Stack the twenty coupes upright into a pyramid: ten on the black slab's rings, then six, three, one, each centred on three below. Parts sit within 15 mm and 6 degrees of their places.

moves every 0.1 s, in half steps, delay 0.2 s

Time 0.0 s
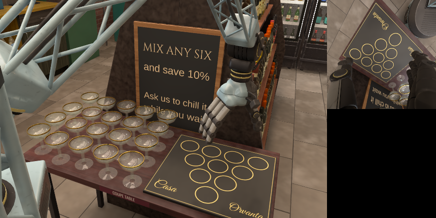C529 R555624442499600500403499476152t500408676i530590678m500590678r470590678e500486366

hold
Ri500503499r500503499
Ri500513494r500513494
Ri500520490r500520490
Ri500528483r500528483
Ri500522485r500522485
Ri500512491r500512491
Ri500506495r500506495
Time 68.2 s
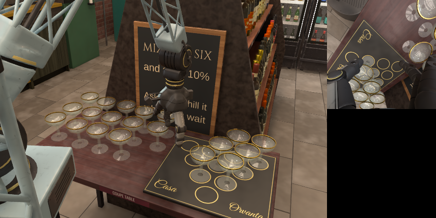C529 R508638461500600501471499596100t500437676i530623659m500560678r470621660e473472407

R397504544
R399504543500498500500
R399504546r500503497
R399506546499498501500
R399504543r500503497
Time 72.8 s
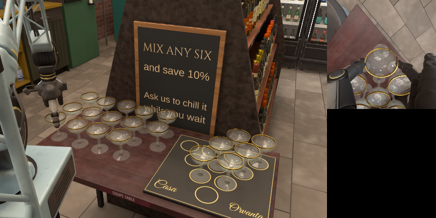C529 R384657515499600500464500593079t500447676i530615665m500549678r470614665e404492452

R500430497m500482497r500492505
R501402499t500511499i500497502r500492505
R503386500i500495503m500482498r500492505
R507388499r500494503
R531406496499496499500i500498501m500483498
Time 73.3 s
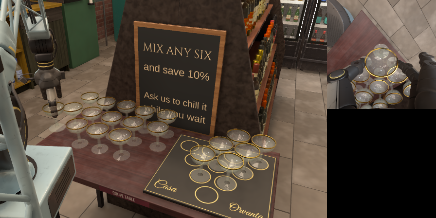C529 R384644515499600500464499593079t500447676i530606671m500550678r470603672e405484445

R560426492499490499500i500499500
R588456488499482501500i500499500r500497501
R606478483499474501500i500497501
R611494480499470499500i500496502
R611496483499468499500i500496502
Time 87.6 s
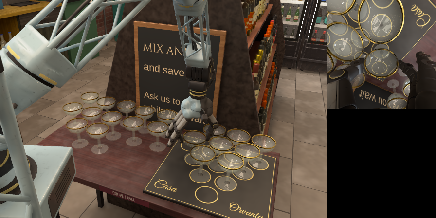C529 R530654474500600500401500488083t500445676i530599675m500552678r470599675e498494409

Rt500494500i500514490r500513491
R500498500t500498500i500508494m500501500
R500488500t500496500i500505496m500502500r500505496
R499472501i500506495
R488454508500498500500i500505496r500514488
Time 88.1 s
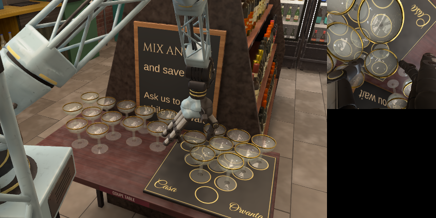C529 R530654474500600500401500488097t500439676i530614666m500559678r470612668e498494409

R474442516500494500500t500497499i500505496r500512490
R447454534500486500500t500499500i500505496
R424476550500478500500t500501500i500505496r500505496
R409496560500474500500i500505495
R406502560500472500500i500505496
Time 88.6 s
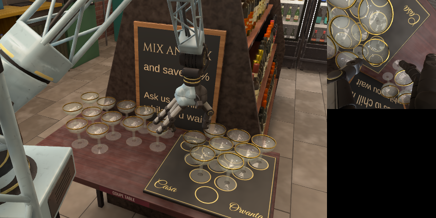C529 R522643479500600501402500482102t500435676i530619662m500561678r470624658e493488407

R408506559500474500500
R412510558499474501500
R430512547499480501500i500504496
R450514531501488501500
R475510514
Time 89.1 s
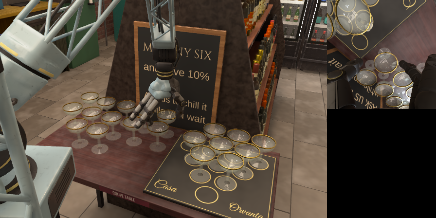C529 R499644495500600500409500459101t500436676i530622659m500561678r470625657e485488418

R491504505i500504496
R500500500500500500500i500503497
hold
Rt500501500
R501516501m500498500
R503540503t500505500i500502498m500493500r500498502
R501554504t500502500i500504496m500499500r500500499
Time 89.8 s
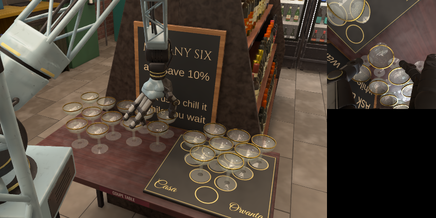C529 R494646497500600500410500456101t500436676i530621660m500561678r470625657e484490422

R499548501t500501500
R500530500
R501512499m500501500r500503497
Rr500503497
Rr500503497
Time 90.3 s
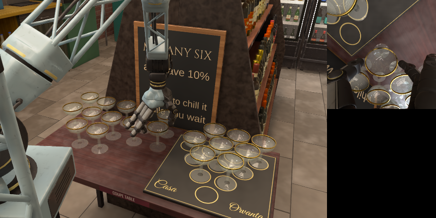C529 R494656498500600500410500456097t500438676i530620661m500559678r470620661e486496427

Rt500501500r500505496
Rt500504500m500496500
Rt500508500m500493500
Rt500510500m500490500
Rt500509500m500495500
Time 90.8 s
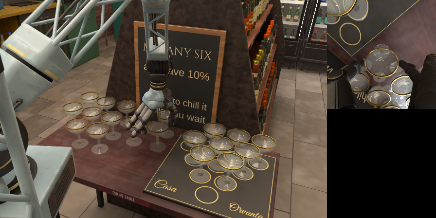C529 R494657498500600500410500456096t500439676i530620661m500558678r470621660e486496427

Rt500496500m500499500
Rt500499500i500503497m500491499r500499500
Rt500505500i500499501m500484499r500496503
Rt500510500i500495504m500481498r500492506
Ri500493505m500485498r500493505
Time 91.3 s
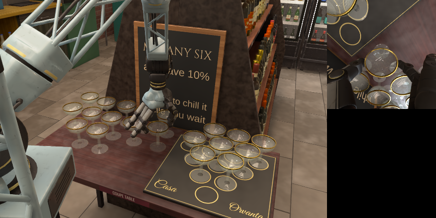C529 R494657498500600500410500456084t500443676i530619662m500551678r470621661e486496427

R500488500t500514499i500493505m500483498r500496503
R500472500t500513499i500492505r500499501
R506446489500502500500t500512499i500492505r500501499
R513422475500504500500t500511499i500492505m500483498r500501499
R522410459500508500500i500492504
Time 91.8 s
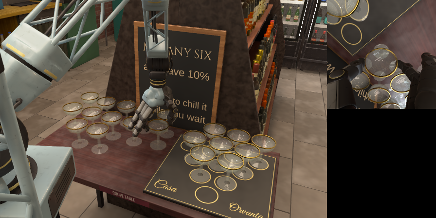C529 R494654498500600500410500456082t500445676i530611668m500549678r470608671e485495426

R530410449500512500500i500494503r500502499
R536414441499516501500
R536414438499518501500i500495502m500483498
R537422434499520501500
R542434427500522500500
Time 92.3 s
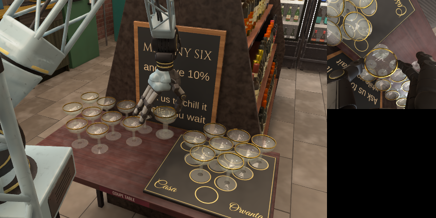C529 R502631486500600500406500465082t500445676i530600674m500550678r470606672e482480410

R548454419500526500500
R553470412499528501500
R554480408499528501500
R556484407500528500500
R555488405500528500500
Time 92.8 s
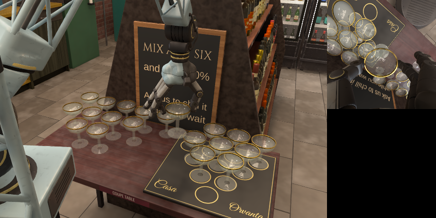C529 R513618465500600500401500487082t500445676i530596675m500550678r470607671e477469392

R553492406499528499500
R556496407497528500500
R556498407499526501500
R551506411500524500500
R545520419499518499500
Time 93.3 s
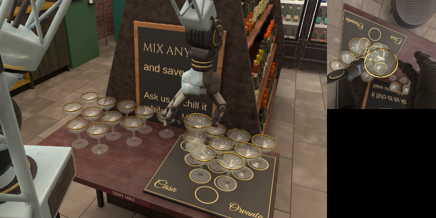C529 R528616441500600500401500512082t500445676i530596676m500550678r470607671e476464380

R531548445499510499500
R518580473
R507598493
R500600500
R499580501
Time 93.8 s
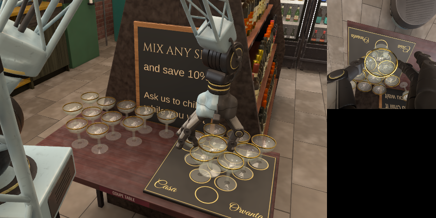C529 R536629426500600500403500523082t500445676i530596676m500550678r470607671e483467375

R499556501
R500528500
hold
hold
R499498501500502500500
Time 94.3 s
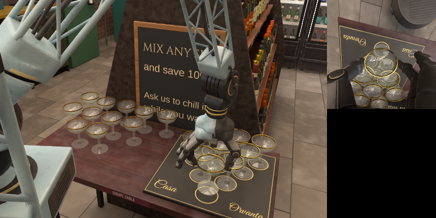C529 R537645426500600500403500523082t500445676i530596676m500550678r470607671e493477382

hold
R500502500500500500500
R499516499
R497528500503500500500
R499534501
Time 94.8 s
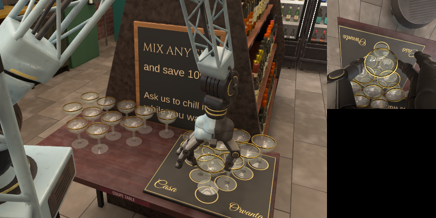C529 R536645426500600500403500524082t500445676i530596676m500550678r470607671e494477382

R500528500
R500522500
R500512500
hold
hold
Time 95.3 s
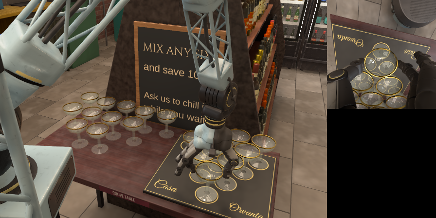C529 R536653426500600501403500524082t500445676i530596676m500550678r470607671e498482385

hold
Rt500509500i500499501m500485498
R500500500t500504500i500499500m500493499
Rt500499500i500500499m500500501r500501500
Ri500501500m500501500
Ri500501500
Rt500499500m500501500
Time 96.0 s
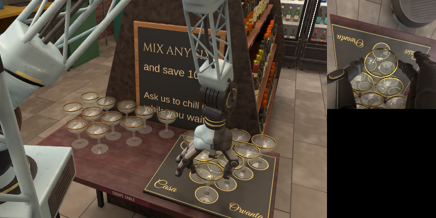C529 R536653426500600501403500524083t500444676i530595676m500551678r470607671e498482385

Rt500498500m500501500r500499501
Rt500494500i500505497m500506500r500502499
Rt500492500i500516491m500508500r500510493
Rt500495500i500520488r500513490
Rt500500499i500519487m500502500
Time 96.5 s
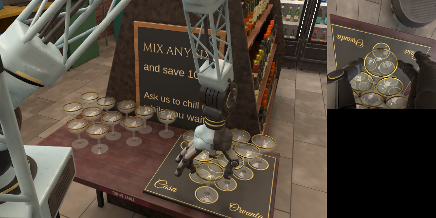C529 R536653426500600501403500524089t500441676i530597675m500553679r470607671e498482385

R500488500t500499500i500513491m500502500r500509492
R499472501t500501500i500509493r500508493
R493448504t500499500i500505496r500508493
R483428508r500505496
R458438525500496500500i500503497r500505496
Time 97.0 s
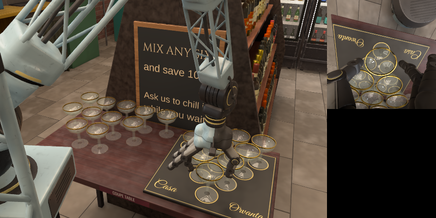C529 R536651426500600501403500524100t500437676i530623659m500560679r470619662e497481384

R428466543500490500500r500502498
R408492556499486501500
R403500560499484501500i500504496r500502498
R402500559500484500500
R403502560500484500500
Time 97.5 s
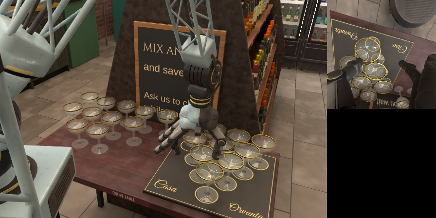C529 R523639434500600501402500518100t500437676i530622660m500560679r470623659e485472385

R402504559500484500500
R402506559500482503500
R402504559501482501500
R404504557500484500500
R402504559500484500500
